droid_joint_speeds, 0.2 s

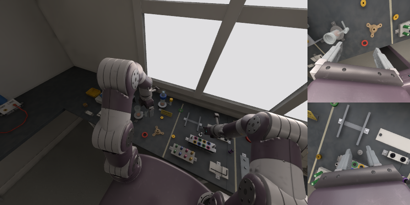R joints 2 15 50 94 103 16 47, 488 -141 102, 43 26 -87, 51 -86 0, 44. L joints 12 11 16 111 0 42 135, 392 260 221, -1 0 -100, -54 -84 0, 94. Torso joints 780. Base. Camera 14 34 794, 60 28 -75, 42 -91 0

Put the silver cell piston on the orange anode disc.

[-0.01, 0.07, 0.16, -0.18, 0.12, 0.02, -0.13, 0.53, 0.01, 0.00, 0.00, 0.00, 0.00, 0.00, -0.01, 0.00, 0.000, 0.000, 0.000, 0.00]
